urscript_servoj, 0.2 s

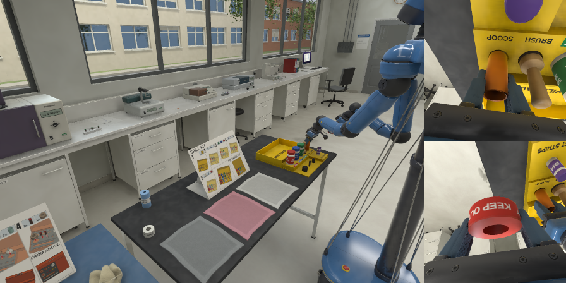R joints 21 -16 131 9 -84 -15, 421 -308 185, 53 -3 -85, 7 100 0, 75. L joints -44 31 57 -14 -69 38, 555 -169 86, 40 -6 -91, 15 99 0, 33. Torso joints 817. Base. Camera -31 1537 832, 62 -68 -39, -75 -66 -3
servoj([0.3620, -0.2818, 2.2923, 0.1564, -1.4720, -0.2673]) # right
rq_move(52) # right
servoj([-0.7656, 0.5385, 0.9970, -0.2526, -1.1963, 0.6646]) # left
rq_move(164) # left
set_torso([0.817])
set_base([0.000, 0.000, 0.0000])

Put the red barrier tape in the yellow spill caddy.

servoj([0.3622, -0.2823, 2.2934, 0.1566, -1.4724, -0.2673]) # right
rq_move(68) # right
servoj([-0.7655, 0.5410, 0.9774, -0.2542, -1.1792, 0.6686]) # left
rq_move(182) # left
set_base([0.000, 0.000, 0.0001])
